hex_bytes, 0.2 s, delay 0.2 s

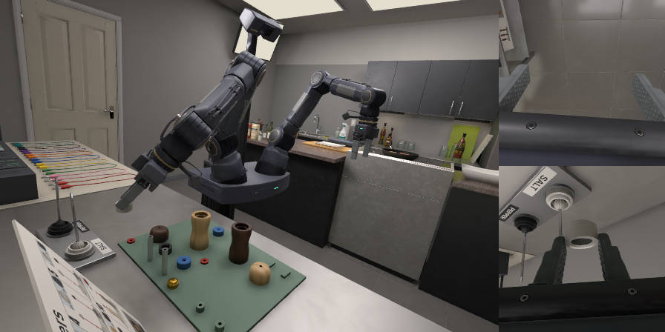R -262 249 532, -62 77 -15, 23 0 -97, 34. L 462 152 965, 0 100 0, 71 0 71, 110. Base. Camera 1291, 3 25 97, 99 -11 0

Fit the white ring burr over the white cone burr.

60C6FF8A875980172EC808047FB7FE800800800000800800800
